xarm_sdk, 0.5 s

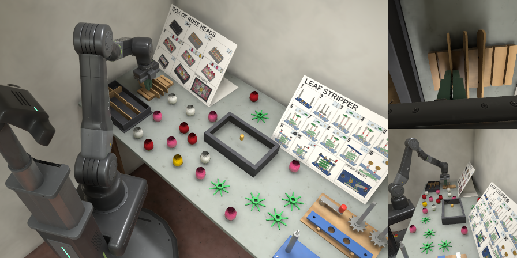R 578 -5 38, 0 0 -100, 87 -50 0, 2. Base. Camera -513 -497 1151, 62 16 -77, 25 -97 0
arm.set_servo_cartesian([578.4, -4.9, 38.3, 179.8, 0.0, 60.2])
arm.set_gripper_position(14)
base.move(0.0, 0.0, 0.0)

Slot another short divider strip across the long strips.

arm.set_servo_cartesian([577.9, -4.2, 77.0, 179.9, 0.0, 61.2])
arm.set_gripper_position(0)
